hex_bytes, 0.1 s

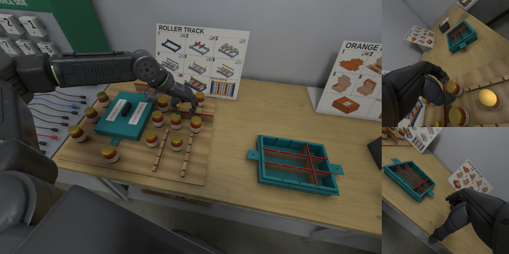R 507 341 41, 0 100 0, 14 0 99, 81, tips 13 -10 103, 18 89 104, 3 90 105, -11 90 102, -24 88 86. L -23 425 399, 1 100 0, -99 1 -13, 33, tips 12 -17 105, 20 -63 106, 5 -62 106, -8 -34 55, -18 -33 50. Base. Head 23 52. Camera 584, 0 79 61, 100 0 0

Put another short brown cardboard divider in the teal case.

8008008008008008000008008008008008008008008008008008008008008008007DB7C28198067E9727957800800800800800800800800800800800800800800800800800800800800
